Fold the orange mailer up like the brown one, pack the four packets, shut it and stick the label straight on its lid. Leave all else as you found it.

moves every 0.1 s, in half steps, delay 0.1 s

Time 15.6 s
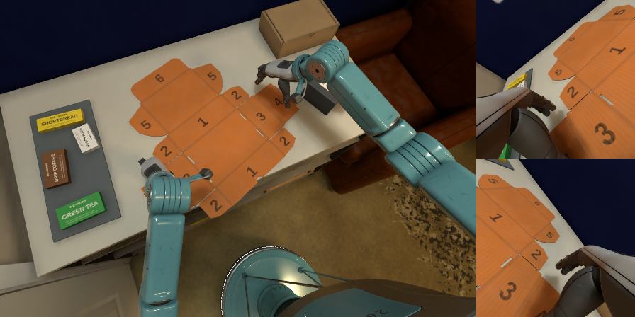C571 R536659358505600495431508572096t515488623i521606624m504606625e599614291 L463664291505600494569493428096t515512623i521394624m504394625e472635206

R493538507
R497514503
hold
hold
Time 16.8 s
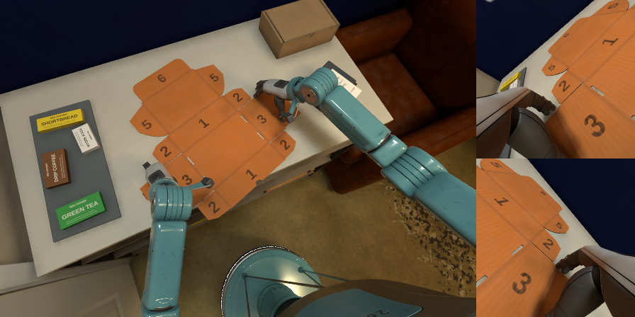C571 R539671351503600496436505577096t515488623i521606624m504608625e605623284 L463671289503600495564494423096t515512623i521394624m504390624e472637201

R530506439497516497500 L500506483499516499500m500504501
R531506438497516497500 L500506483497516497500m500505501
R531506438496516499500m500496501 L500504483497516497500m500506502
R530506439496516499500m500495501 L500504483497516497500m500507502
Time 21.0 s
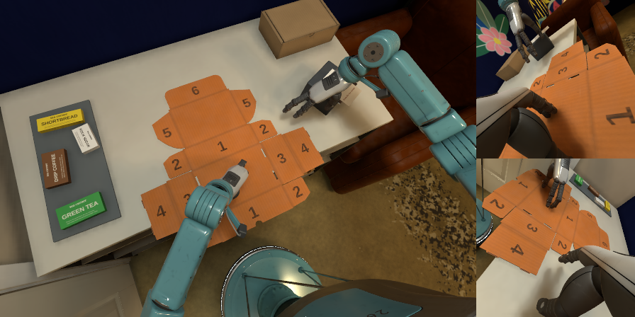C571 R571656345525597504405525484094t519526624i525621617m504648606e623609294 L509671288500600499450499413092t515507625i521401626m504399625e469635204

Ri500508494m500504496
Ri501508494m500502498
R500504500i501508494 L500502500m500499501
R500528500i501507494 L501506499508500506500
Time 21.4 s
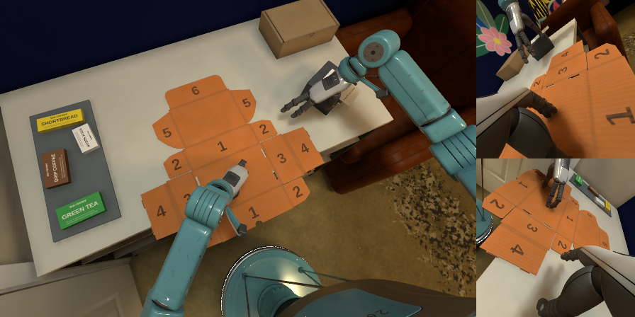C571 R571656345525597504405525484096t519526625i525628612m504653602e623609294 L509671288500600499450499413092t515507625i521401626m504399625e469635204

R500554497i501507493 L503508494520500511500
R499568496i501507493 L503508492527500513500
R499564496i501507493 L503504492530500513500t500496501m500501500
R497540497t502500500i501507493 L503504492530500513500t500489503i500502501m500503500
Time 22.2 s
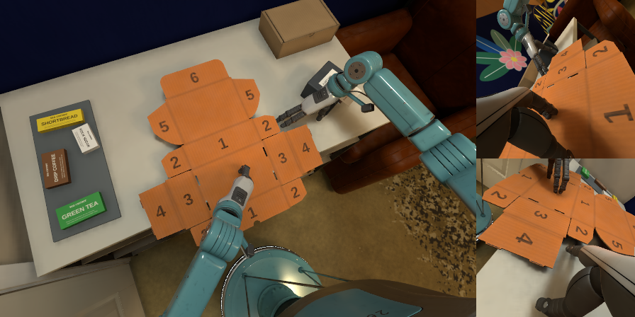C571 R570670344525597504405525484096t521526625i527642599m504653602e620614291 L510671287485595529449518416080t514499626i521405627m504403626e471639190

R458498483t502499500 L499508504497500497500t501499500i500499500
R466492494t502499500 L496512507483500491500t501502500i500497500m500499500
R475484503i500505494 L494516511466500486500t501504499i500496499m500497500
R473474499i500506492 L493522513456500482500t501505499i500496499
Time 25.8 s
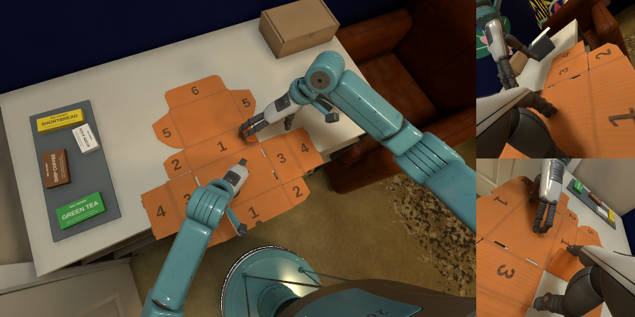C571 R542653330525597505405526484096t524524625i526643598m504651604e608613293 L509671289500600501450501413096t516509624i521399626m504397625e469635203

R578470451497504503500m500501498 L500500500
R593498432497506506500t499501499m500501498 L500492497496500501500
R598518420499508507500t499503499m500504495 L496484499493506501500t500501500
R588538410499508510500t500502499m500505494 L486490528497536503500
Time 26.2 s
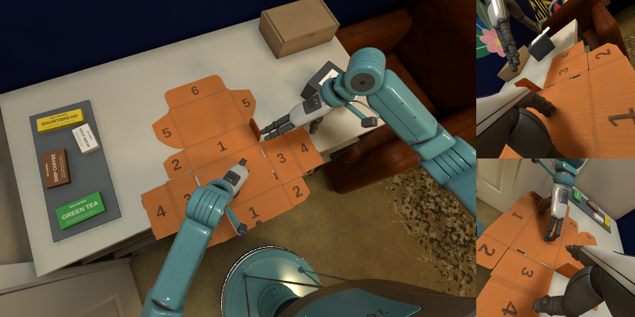C571 R558647318522597504403522487096t523523626i526643598m504651606e631618285 L509670289499600500449499414096t515509624i521397625m504397625e468634205

R572552403496508513500 L474500557500564503500
R555564397496508516500 L476508558503560500500
R545570393497508517500m500501499 L484516538501540499500
R540570387497508517500 L494526517503520500500
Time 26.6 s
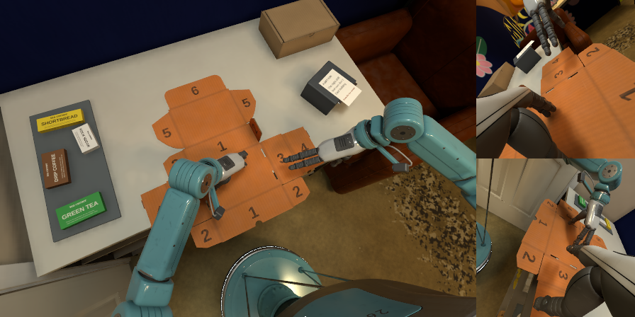C571 R571657301514599502401514492096t523525625i526643598m504655601e649620271 L505670298498600500424498435096t515510624i521397625m504397625e466627216

R537568384499508516500e577482395 L497532506501508501500
R531564381499508516500e564480394 L496532499
R524556388499508513500m500499500e550480400 L496530496m498496501
R514534429499506507500 Lt499499500
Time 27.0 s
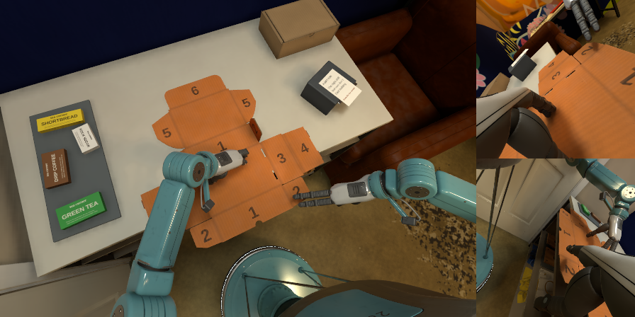C571 R579671276501600501400502498096t523525625i526643598m504655601e666617249 L505672300500600503418502443096t516511623i521397625m506399624e467625219

R504514473m500499501 Li501500500m497495502
Lt499498500m497494502
Lt499498501
Lm496493502
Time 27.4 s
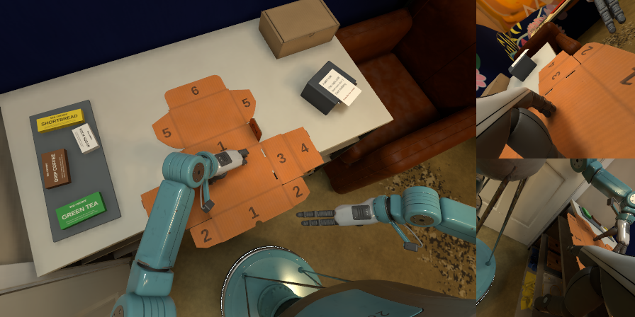C571 R580675266498600501400498500096t524525625i526643598m504654602e670615241 L505672300501600503418502443096t516511623i521397625m506399624e467625219

Lt499497501m496493502
R500502506 Lm496492502
Lm495491501
R500502506
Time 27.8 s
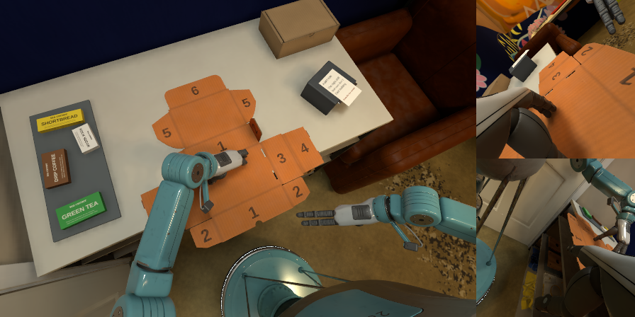C571 R581675267498600501400498500096t524525625i526643598m504653602e670615241 L505671300501600504417503444096t516510624i522397625m505399626e466626219

Lt498498501m495490501
R499502504 Lm495490500
Lm495490500
R490516496499502499500
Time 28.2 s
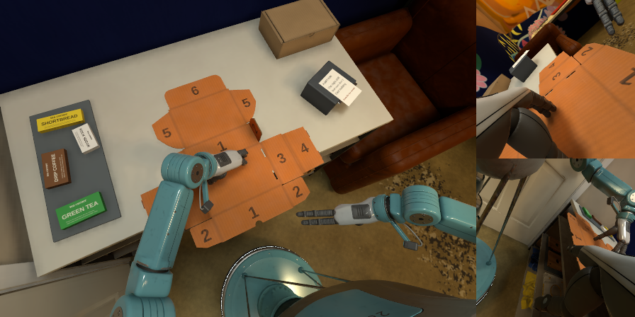C571 R581676267498600501400498500096t524525625i526643598m504653602e669615241 L505671300501600504418503444096t516510624i522397625m503395626e467626219

R473542484499506496500
R459554484499508493500 Lt498497500m498497500
R455552491500510494500 Lm499499500
R455538508500508500500
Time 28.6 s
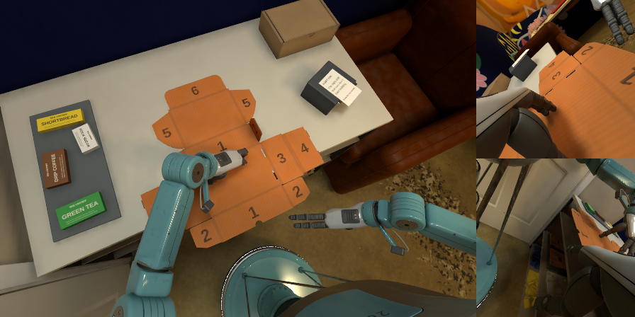C571 R575684264502600500400502505096t524525625i526643598m504653602e661626236 L505672300500600504418502443096t515511623i522397625m502391625e467625219

R450516527500506503500 Lt498496501m500501501
R458492537 Li499500500m500502501
R473470532 Lt498495501m500503502
R486452528m498501498 Lt498494501m501504502
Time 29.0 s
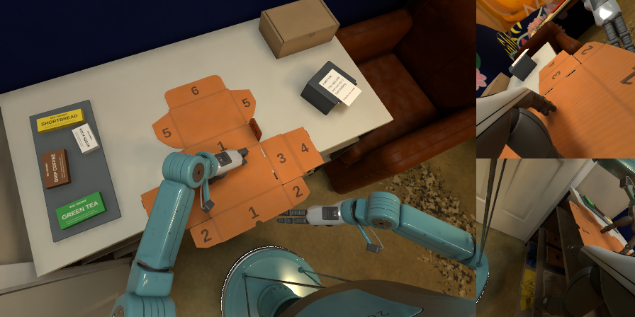C571 R567687268501600500400501508096t524525625i526643598m506653603e654631237 L505672301500600504418502443096t515511623i522397625m502391624e467625219

R491440520500502497500m495503495 Lm502505502
R493436516499500493500m493505492e484506527 Lt502494501m503507502
R491436520497498489500m491507489 Lt503495501m504508502
R490440530499494487500m492508489 Lt504495501i501500500m504509502
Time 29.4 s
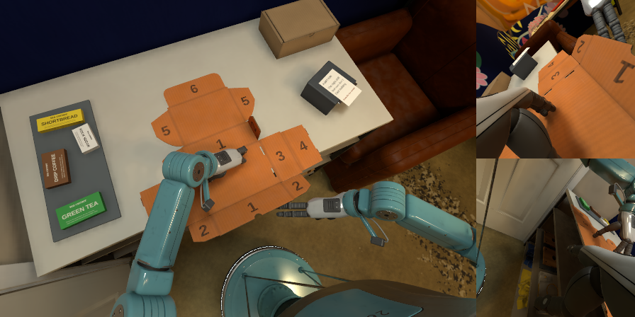C571 R565674271505600500400505507096t523525625i526643597m503652602e650633245 L504672301499600504418502442096t512510623i521396625m499390624e467625219

R487448538499492487500m495506493 Lm505511502
R484456544500490489500m500500502 Lt504496501m505512503
R482462549500490489500m505495508 Lt505496501m506513503
R479468555499490490500m508493509 Lm506513503
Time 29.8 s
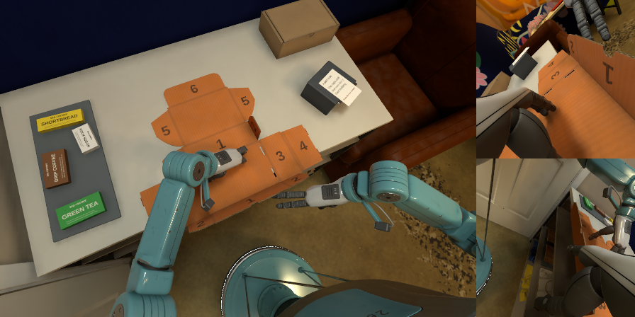C571 R562665279515599500401515500096t523525625i526643597m502655600e641633259 L504672301499600504418502443096t513509623i521396625m501392624e467625219

R477478559500488492500t501499500m506493507 Li500501500m506513502
R477488562500488492500t500498500m500499500 Lt505496500m505513502
R477498562501488493500m491507491 Lm504512502
R480508559501488493500t500501500m483506491 Li500499500
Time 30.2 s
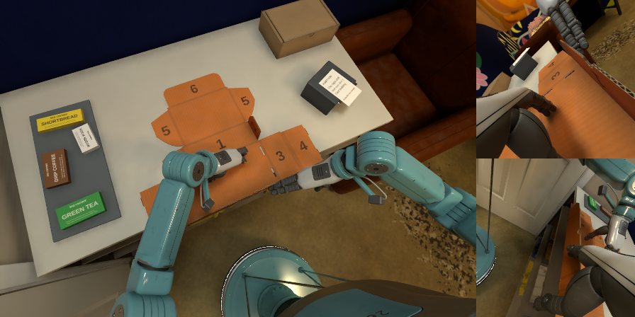C571 R558660289521598502403521491096t524524625i527643597m513647608e633631268 L504672301500600504418502443096t514509623i521397625m505396625e467625219

R480516554501490496500m483509488 Lt505497501
R483522545501496496500m483510486
R489524531m483505491 Lm501507502
R500512508501506499500m483498502 Lm500505503
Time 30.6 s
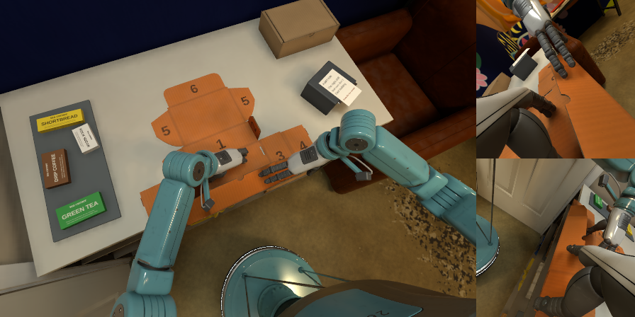C571 R555663299525597504405525481096t524525625i527643597m506659593e626629275 L505671301500600504418502443095t515508623i521396625m506400625e467625219

R513490484501512499500m483493508 Lm500504503
R530478465501516496500m484493508 Lm500503503
R545480449500518494500m493491511e544506468 Lm499502502
R559492449499514496500t500498500m507490512 Lm499502502
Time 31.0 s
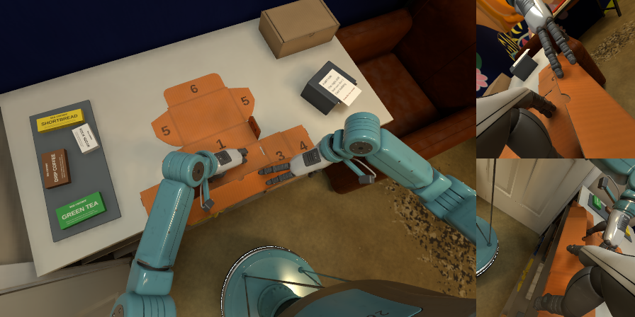C571 R557661295524597504404524485096t524525625i527643597m492656597e630630273 L504671301500600504418503443095t516508623i521396625m506400626e467625219

R571504463t500497501m517488514 Lm499501501
R579514480499506499500m517492508 Lm499500501
R583522493m513501498
R566520499t499501499m501507492 Lm499499501
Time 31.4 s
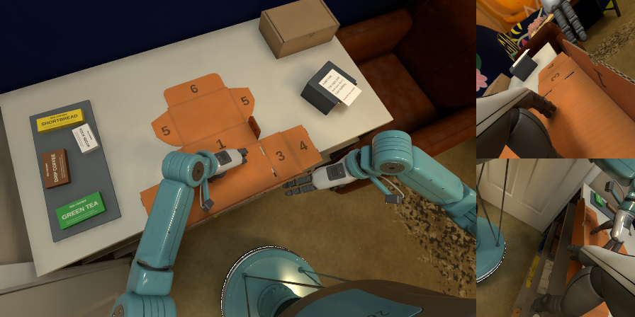C571 R571661287525597503404525491096t524522626i527644597m506644612e645628265 L504671301500600504418503443094t516507623i521396625m505400626e467625219

R533510501t499503499m496508492
Rm494506495 Lm498498501
Rt500502499m496503497 Lm498497501
Rt501501500m498501499 Lm498497502
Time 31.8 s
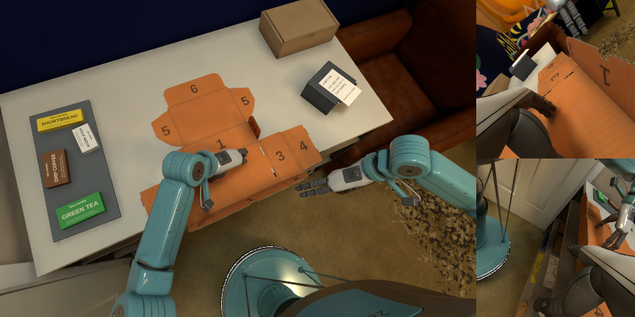C571 R580663287525597502404525492096t523524625i527644597m506653603e653624261 L504671301500600504417502444094t516507624i521396625m505399625e467625219

Rt501500500m499500499 Lt504499500m498496502
Rt501500500m500504496
Lm498495501
Rm500503497
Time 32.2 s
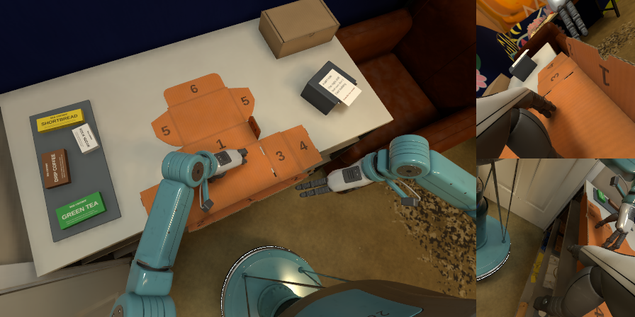C571 R580663287525597502404525492096t524525625i527644597m504652604e653624261 L504671301500600504417502444094t516506623i521396625m505399626e467625219

Rm500499501 Lm498494500
Rm500498502
Rm500501499 Lm498494500
Rm500504495 Lm498493500
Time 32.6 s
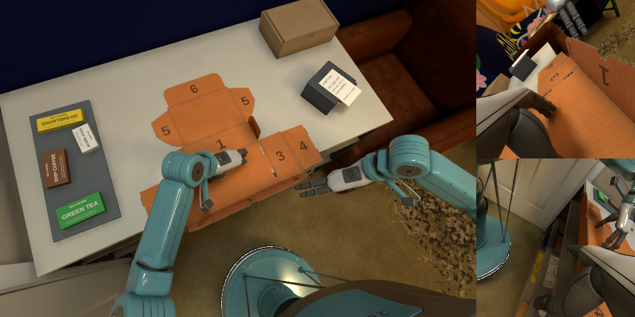C571 R580663287525597502404525492096t524525625i527644597m504652604e653624261 L504671301500600504417502444094t515506623i521396625m504398626e467625219

Rt500499500m500504495
Rt500499500m500501498
Lm497492500
R506508508i500501498
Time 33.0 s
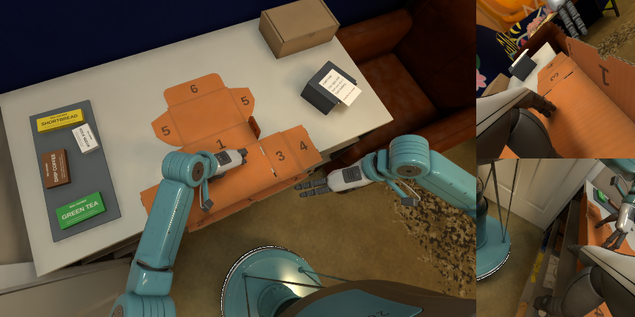C571 R580663287525597502404525492096t524525625i527644597m504654602e653624261 L504671301500600504417502444094t515506623i521396625m504398625e467625219

R516524524t500501500m500503496
R518530538500498500500 Lm498492500
R513520547
R500504551500496500500i501503496 Lm499495501
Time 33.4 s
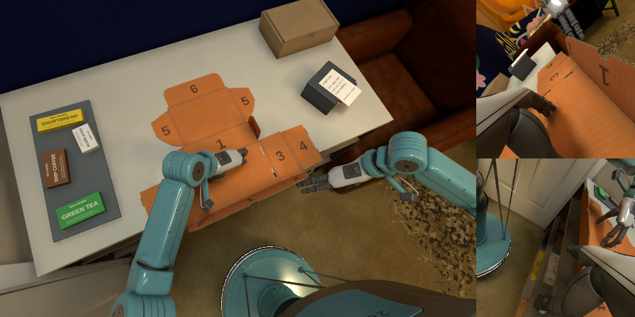C571 R583667292525597502404525491096t524525625i526642599m504653603e654623262 L504671301499600503417501444096t516506623i521396625m503394625e467625220

R489492554500494500500
R479484552500492500500m500506491 Lm500498501
R470482549501488499500 Lt504498501m500500501
R462484544500484500500i500502497m497506491 Lm500502501
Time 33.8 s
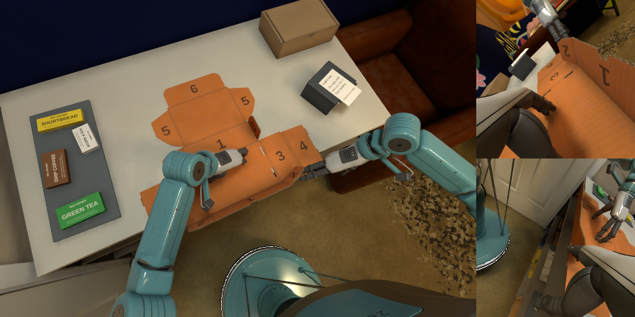C571 R580665303525597504404526486096t524525625i527643597m506654602e647623270 L504671301499600503418501443096t516507623i521396625m503391625e467625220

R453486538500482500500m496506491 Lm501503501
R449488531500480500500m495506491 Lm501504502
R445492524501476501500m496506491 Lm501505502
R443496517501474501500m498506491 Lt504498500m501506502
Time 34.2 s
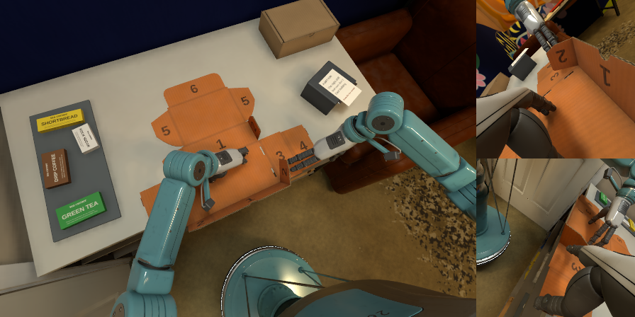C571 R572663309525596507407526474096t524525625i527643598m503657598e638623276 L505672301499600503418501443096t516508623i521396625m503391625e467625220

R442500507500472500500t500499500m502505491 Lm501507502
R441504497500470500500m505503495 Lm502508502
R443508489500468500500t500498501m508501499 Lt503497501m502509502
R451510482500468500500t500498501m508499501 Lm502510502
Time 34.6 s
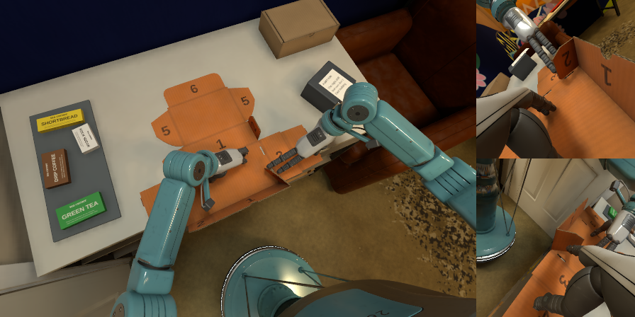C571 R559662311523597512414526456096t524524625i527643598m503661591e625623282 L505672301499600503418501443096t516508623i521396625m503391625e467625220

R462514476500470500500t500497501m506495506 Lt503496501m502511502
R476514476500478500500t499498501i501506492m499492511 Lm502511502
R490508487m495493509 Lm502512502
R497502497499496501500i502506492m494496505 Lm502513502
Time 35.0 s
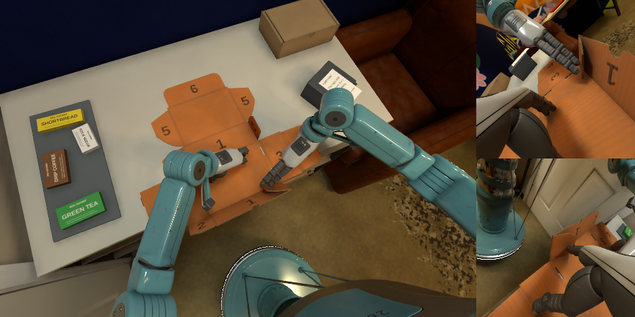C571 R551665306520596517426526438096t523521626i527645596m509656599e618624283 L505672301500600503418502443096t516509623i521396625m504392625e467625220

Rt499500500i502505492 Lm502514502
R499502501500500500500t499499500i502505492 Lt502495501
Rt500497500i502504493 Lm502515502
Rt500496501i501503495 Lt502495501m502516502
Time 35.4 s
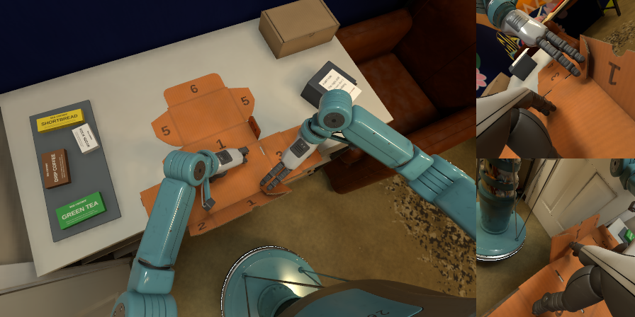C571 R551665306519597517426526438096t522520626i528650589m505653602e618624283 L505672301500600504418502443096t516509623i521396625m504392625e467625220

Rt500496501i500499501
Rt497496501i499496507 Lm502516502
Rt495496500i498490513 Lm502516502
R500500500t496496500i497486517
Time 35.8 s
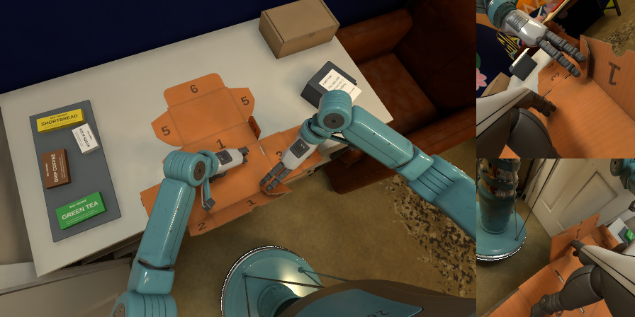C571 R551665306519597517426526438096t522516628i528650587m504653602e618624283 L505672301500600504418502443096t516509623i521396625m504395624e467625220

Rt497498499i498485516
R499502501i499486513 Lt502495501
R499502501i501494506
Rt500499500i503506495 Lm502514503
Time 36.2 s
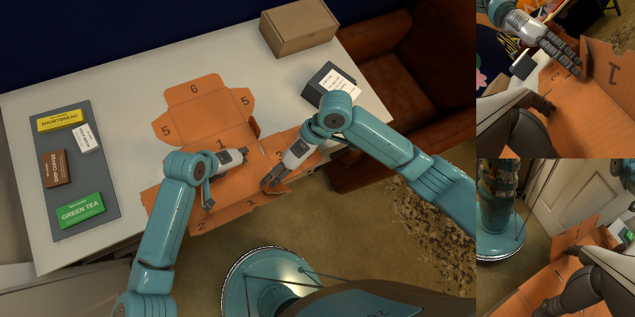C571 R551665306519597517426526438096t517512627i525634607m504653602e618624283 L505672301500600504418502443096t516509623i521396625m504396625e467625220

Rt501498500i505515485 Lt501495501
Ri505514485
Ri504509488
Rt500499500i501505492 L499502501500500500500
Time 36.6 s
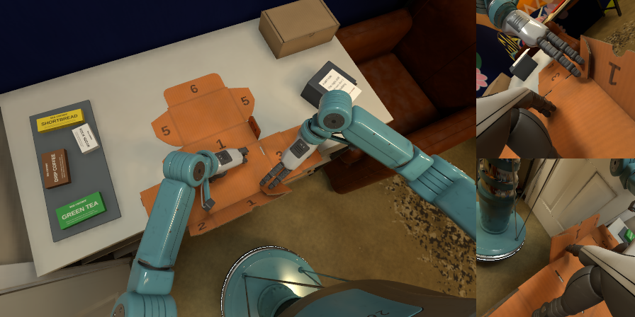C571 R551665306519597517426526438096t518511627i528644596m504653602e618624283 L505671301500600504418503443096t516509623i521396625m504397625e467625219

Ri499505492
Rt500501500i497505491 Lm500508501
Ri496505491 Lm499501500
Rt499501500i496505491 Lt499499500m499499500
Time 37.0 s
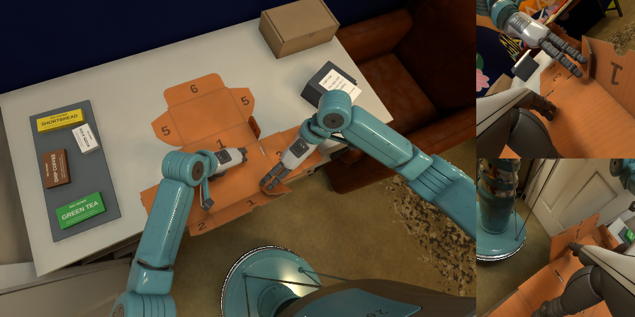C571 R551665306519597517426526438096t517510627i527649590m504653602e618624283 L505671302501600505418504443089t517505623i521396625m506407627e467625219

Rt499500500i498504492 L500500500500500500500t499499500m499497500
Ri502503494 Lm499495499
Ri506501499 Lt499503501m499493499
Ri509498502 Lt499505500m500493498
